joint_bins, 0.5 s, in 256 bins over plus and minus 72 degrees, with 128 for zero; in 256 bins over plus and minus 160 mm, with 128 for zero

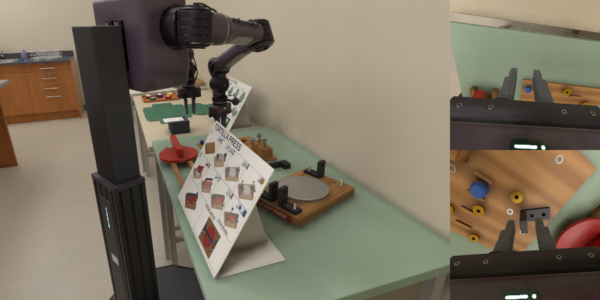R joints 85 -1 -115 81 -64 -1 71, 421 52 935, 0 0 -100, -98 -20 1, 32. L joints 96 56 -122 97 -62 0 15, 465 320 970, 0 0 -100, 91 -42 0, 25. Torso joints 879. Base. Camera -546 -966 1396, 65 67 -37, 71 -70 -2

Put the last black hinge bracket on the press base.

128 121 128 122 128 130 128 74 128 128 128 128 128 128 128 57 127 128 128 128
